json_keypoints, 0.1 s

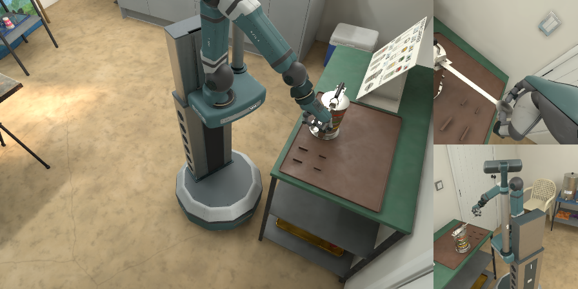R 439 162 1028, 0 0 -100, 94 35 0, 14, tips 17 26 107, 18 66 108, 6 45 63. Base. Camera 844 -477 1841, -53 30 -79, 54 84 -4
{"arm": {"points": [439.8, 161.4, 1147.8, 423.5, 155.9, 1027.9, 455.1, 167.8, 1027.8], "thumb": [17.1, 26.3, 107.1], "index": [17.5, 65.7, 108.0], "middle": [6.0, 44.6, 63.0]}, "base": [0.0, 0.0, 0.000]}

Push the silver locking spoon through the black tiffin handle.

{"arm": {"points": [439.7, 161.9, 1148.0, 429.8, 158.7, 1028.0, 448.6, 165.7, 1028.0], "thumb": [16.5, 28.4, 105.7], "index": [18.4, 60.6, 105.9]}}
